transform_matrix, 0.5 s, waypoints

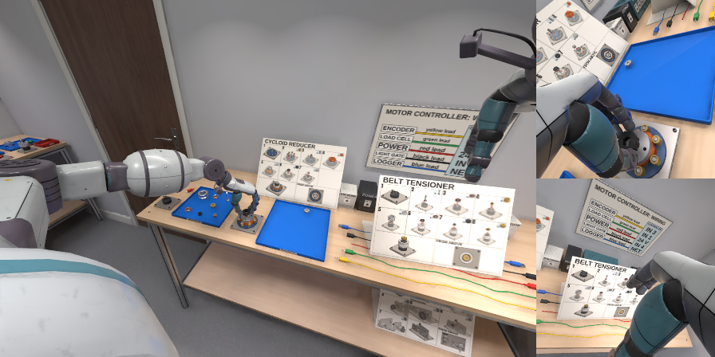R 693 0 483, 0 0 -100, 100 0 0, 119, tips 21 -13 152, 30 130 154, 6 130 155. L 614 587 77, 1 0 -100, -92 38 -1, 27, tips 21 -31 153, 34 -78 155, 9 -80 154. Camera 155 59 663, 64 56 -53, 66 -75 0
right matrix: -0.001 1.000 0.000 0.693 1.000 0.001 0.001 0.000 0.001 0.000 -1.000 0.483; gripper: 0.119; thumb: 0.021 -0.013 0.152; index: 0.030 0.130 0.154; middle: 0.006 0.130 0.155
left matrix: -0.384 -0.923 0.012 0.614 -0.923 0.384 -0.002 0.587 -0.003 -0.011 -1.000 0.077; gripper: 0.027; thumb: 0.021 -0.031 0.153; index: 0.034 -0.078 0.155; middle: 0.009 -0.080 0.154

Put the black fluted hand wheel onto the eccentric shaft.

right matrix: 0.000 1.000 0.000 0.693 1.000 0.000 0.000 0.000 0.000 0.000 -1.000 0.483
left matrix: -0.356 -0.934 0.005 0.616 -0.934 0.356 0.003 0.585 -0.005 -0.004 -1.000 0.072; gripper: 0.013; thumb: 0.022 -0.042 0.151; index: 0.033 -0.073 0.153; middle: 0.009 -0.076 0.153
